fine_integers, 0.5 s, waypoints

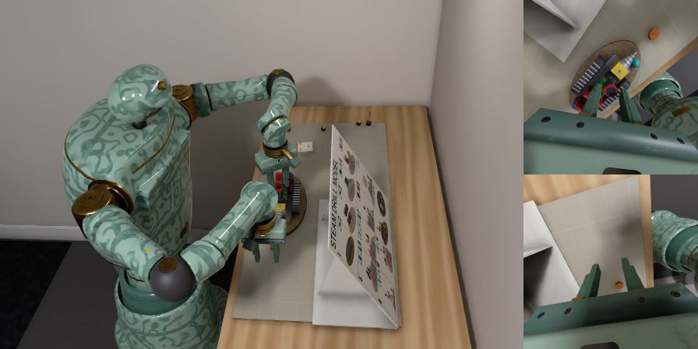R 470 -124 96, 0 -1 -100, -99 -17 0, 38. L 435 121 130, 0 0 -100, -76 -65 0, 32. Base. Camera 835 -980 1152, -29 71 -64, 95 30 -10
46987,-12403,9630,23981,-20201,57,3837,43496,12059,12997,28509,-13155,-48,3229,0,0,0

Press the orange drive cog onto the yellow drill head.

45267,-2869,6232,23987,-20192,67,3837,43178,21973,13421,30282,-8261,-73,7253,-11,-1,0
